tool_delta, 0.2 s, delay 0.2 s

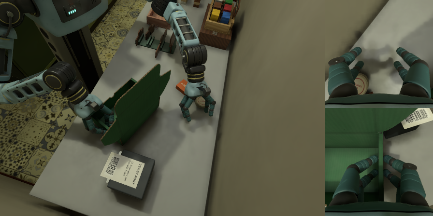R -153 596 252, 51 77 -38, -59 0 -80, 9, tips 19 -9 131, 19 17 131, -19 17 131, -19 -9 131. L 182 605 323, 18 78 -60, -96 0 -29, 74, tips 19 45 131, 19 -45 131, -19 -45 131, -19 45 131. Base. Camera 653, 6 87 49, 100 -7 0

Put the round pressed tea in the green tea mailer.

R500500500500500500536t500478500i500513500m500514500r500479500 L496473463508500490501t500500500i500500500m500500500r500500500
